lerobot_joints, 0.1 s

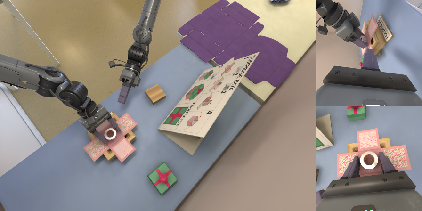R joints -1 42 -68 91 25 -29 -133, 344 -209 75, 64 13 -75, 20 -98 0, 58. L joints -14 11 -52 72 2 14 86, 247 -101 96, 57 -74 -36, -22 28 -93, 0. Torso joints 772. Base. Camera 549 -170 726, -29 27 -92, 56 82 7
{"right_j1.pos": -0.8, "right_j2.pos": 42.5, "right_j3.pos": -67.6, "right_j4.pos": 91.4, "right_j5.pos": 25.5, "right_j6.pos": -28.6, "right_j7.pos": -132.9, "right_grip.pos": 62, "left_j1.pos": -14.4, "left_j2.pos": 10.8, "left_j3.pos": -52.4, "left_j4.pos": 72.4, "left_j5.pos": 2.4, "left_j6.pos": 14.1, "left_j7.pos": 86.2, "left_grip.pos": 0, "t1.pos": 771.5, "forward.pos": 0.0, "left.pos": 0.0, "turn_left.pos": 0.0}

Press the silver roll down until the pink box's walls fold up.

{"right_j1.pos": -0.9, "right_j2.pos": 42.8, "right_j3.pos": -67.6, "right_j4.pos": 92.0, "right_j5.pos": 25.4, "right_j6.pos": -28.9, "right_j7.pos": -132.9, "right_grip.pos": 62, "left_j1.pos": -14.4, "left_j2.pos": 10.8, "left_j3.pos": -52.4, "left_j4.pos": 72.4, "left_j5.pos": 2.4, "left_j6.pos": 14.1, "left_j7.pos": 86.2, "left_grip.pos": 1, "t1.pos": 771.6, "forward.pos": 0.0, "left.pos": 0.0, "turn_left.pos": 0.0}
